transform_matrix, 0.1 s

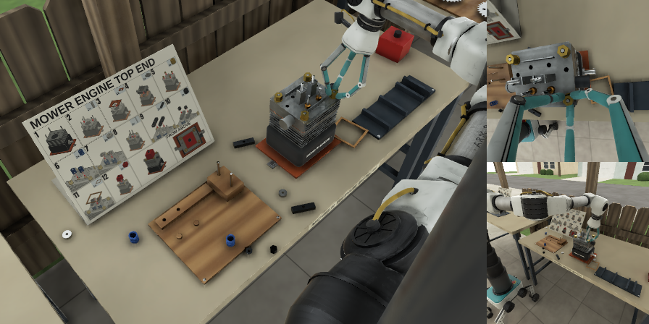R 389 -722 200, 15 19 -97, -67 -70 -24, 13, tips 0 -13 199, 13 4 198, -8 10 198. Base. Camera 8 103 1024, 40 -48 -79, -77 -64 0
matrix: 0.725 -0.673 0.147 0.389 -0.688 -0.699 0.195 -0.722 -0.029 -0.242 -0.970 0.200; gripper: 0.013; thumb: 0.000 -0.013 0.199; index: 0.013 0.004 0.198; middle: -0.008 0.010 0.198
base: 0.000 0.000 0.000

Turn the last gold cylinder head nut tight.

matrix: 0.711 -0.687 0.147 0.390 -0.702 -0.684 0.198 -0.722 -0.036 -0.244 -0.969 0.200; gripper: 0.015; thumb: 0.000 0.008 0.191; index: -0.017 -0.002 0.187; middle: 0.009 -0.014 0.188
